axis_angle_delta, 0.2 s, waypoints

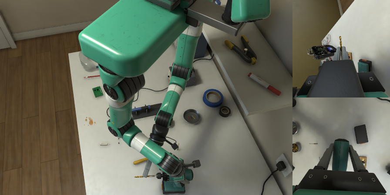R 243 -136 164, 20 35 -91, 61 -78 -17, 49. L 101 -235 172, 18 -79 -58, -38 49 -78, 5. Base. Camera 361 -586 1346, -34 47 -82, 81 58 0

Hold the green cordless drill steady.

right position: 0.0 0.0 0.0; gripper: 3.9
left position: 0.2 0.2 0.0; gripper: 0.0
base: 0.0 0.0 0.0
